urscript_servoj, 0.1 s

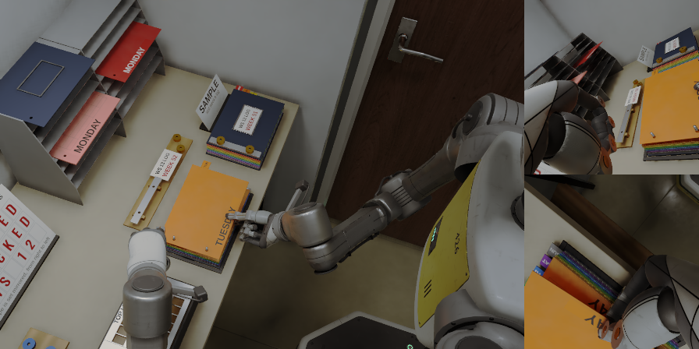R joints 8 15 -53 119 -22 -92 -129, 528 -104 56, 98 -3 -19, -20 -10 -98, 0, tips 18 45 133, 18 56 135, 7 49 68, -12 47 60. L joints 82 62 -109 106 -12 -1 98, 618 90 160, 13 -23 -96, -49 83 -27, 0, tips 25 -67 94, 24 -58 110, 6 -43 69, -11 -41 63. Torso joints 777. Base. Camera 346 483 1128, 12 -56 -82, -95 -31 8
servoj([0.1483, 0.2575, -0.9215, 2.0836, -0.3849, -1.6108, -2.2482]) # right
rq_move(255) # right
set_thumb([0.018, 0.045, 0.133]) # right
set_index([0.018, 0.056, 0.135]) # right
set_middle([0.007, 0.049, 0.068]) # right
set_ring([-0.012, 0.047, 0.060]) # right
servoj([1.4315, 1.0763, -1.9094, 1.8495, -0.2096, -0.0111, 1.7167]) # left
rq_move(255) # left
set_thumb([0.025, -0.067, 0.094]) # left
set_index([0.024, -0.058, 0.110]) # left
set_middle([0.006, -0.043, 0.069]) # left
set_ring([-0.011, -0.041, 0.063]) # left
set_torso([0.777])
set_base([0.000, 0.000, 0.0000])

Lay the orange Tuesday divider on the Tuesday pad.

servoj([0.1483, 0.2506, -0.8942, 2.1038, -0.3293, -1.6236, -2.2560]) # right
set_thumb([0.018, 0.051, 0.131]) # right
set_index([0.019, 0.049, 0.133]) # right
set_middle([0.007, 0.048, 0.068]) # right
set_ring([-0.011, 0.046, 0.060]) # right
set_thumb([0.023, -0.063, 0.105]) # left
set_index([0.023, -0.050, 0.075]) # left
